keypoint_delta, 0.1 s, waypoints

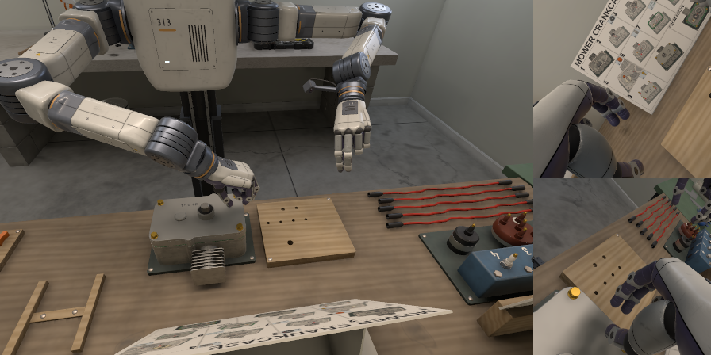R -56 456 473, 5 100 2, 91 -6 40, 19, tips 15 29 124, 24 64 125, 6 64 125, -10 40 66, -21 39 60. L 196 387 539, 15 94 -30, 29 25 92, 50, tips 15 -15 124, 24 -79 126, 6 -79 125, -10 -40 66, -21 -39 60. Base. Camera 604, 2 63 77, 100 -3 0

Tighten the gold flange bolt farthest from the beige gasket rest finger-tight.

R499499511508500496491500507t500501500m500500500r500500499l500500500 L500500500501501504499499496t500500500i500500500m500499500r500500499l500500500 B500500500
